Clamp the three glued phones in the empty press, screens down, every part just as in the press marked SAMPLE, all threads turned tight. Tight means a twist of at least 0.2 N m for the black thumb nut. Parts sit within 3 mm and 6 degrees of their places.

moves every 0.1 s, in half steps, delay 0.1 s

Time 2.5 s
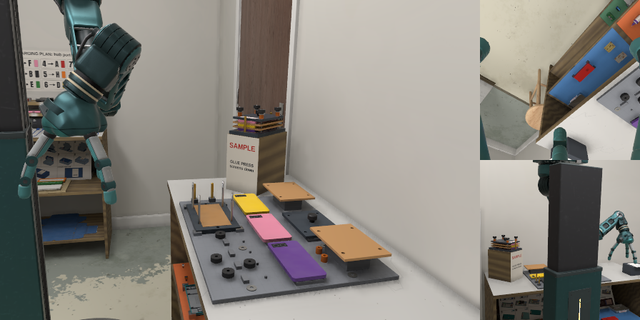C514 R432550409500600500591500541148t500416653i573542653m427542653e420516470

hold
R513502511500494497500
R530506525501486492500
R549510544502478489500
R562512559502470486500
R566512568503466483500
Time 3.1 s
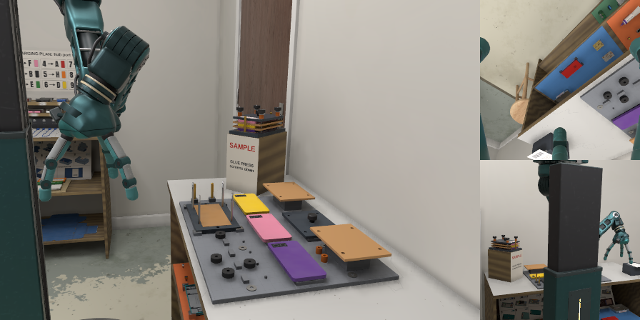C514 R440551415506600501586494551148t500416653i573542653m427542653e421519474

R563510570503464483500
R558508574503464483500
R555506576504464482500
R550502580504464482500
R546500580503464483500
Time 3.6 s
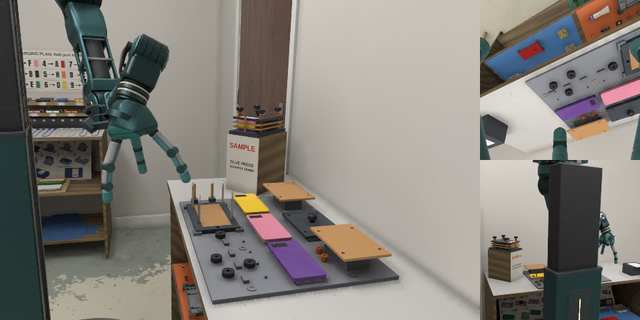C514 R457553435520598508563481576148t500416653i573542653m427542653e420526487

R538498583502464486500
R534498584504464485500
R528496586504462485500
R523492587502462486500
R519490588502464486500
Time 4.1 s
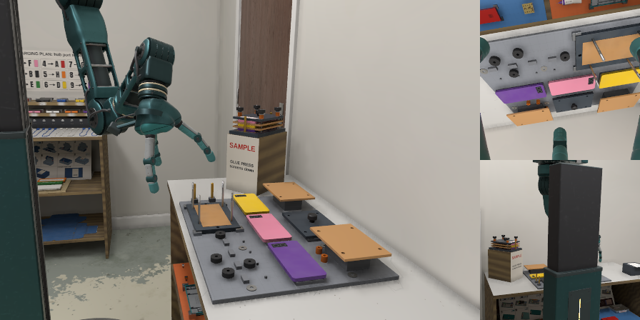C514 R466552457528594517531474591148t500416653i573542653m427542653e417532499

R515488588504464485500
R507488589502462486500
R503486589502462486500
R500486579502468486500
R497488561502474489500
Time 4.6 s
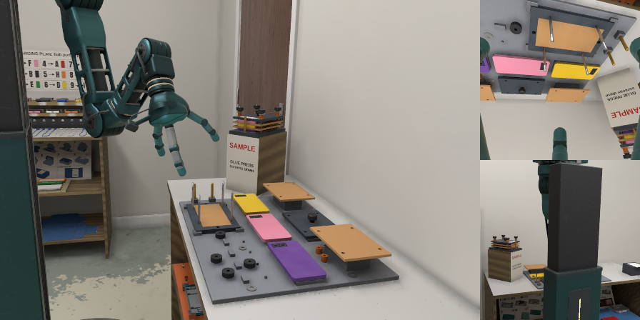C514 R469549481532590528496471596148t500416653i573542653m427542653e410535509

R498492538501484494500
R499498516502492499500
R500500503
hold
hold
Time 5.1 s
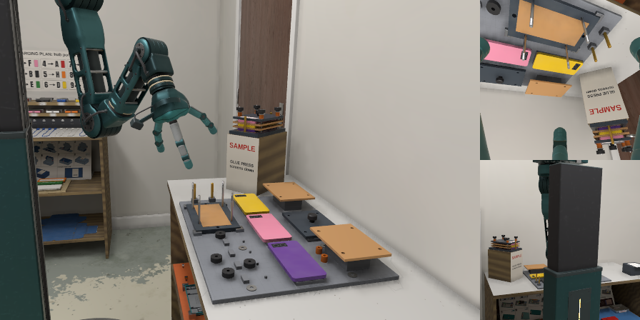C514 R469548488532589532485471595148t500416653i573542653m427542653e407536512

B500500498
B500500494
B500500487
B500500480
B500500473
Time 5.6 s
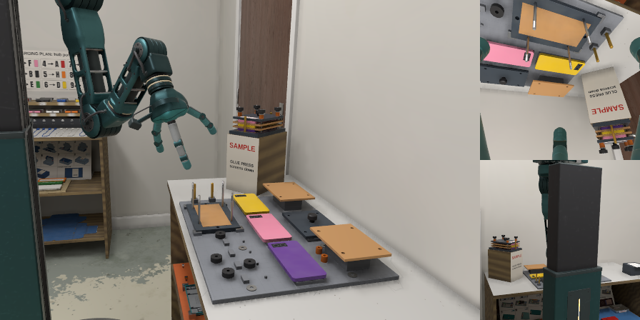C514 R468547486533589531487471595148t500416653i573542653m427542653e407536511

B500500467
R499500498 B500500461
B500500456
B500500450
B500500445
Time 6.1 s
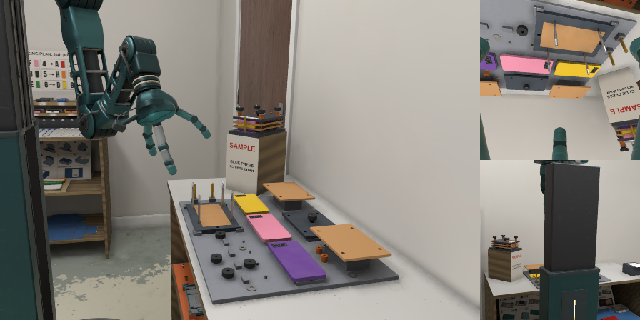C514 R464547473537589527500471596148t500416653i573542653m427542653e407536507

B500500440
B500500435
B500500431
B500500427
R499500498 B500500423
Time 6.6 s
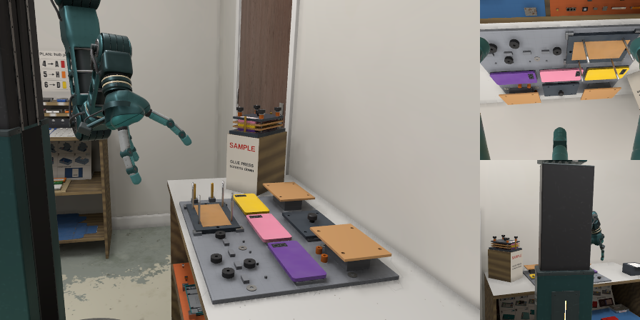C514 R452547454542589517523471593148t500416653i573542653m427542653e405536500

B500500420
R500500500500502500500 B500500418
R500500500 B500500415
B500500414
B500500412
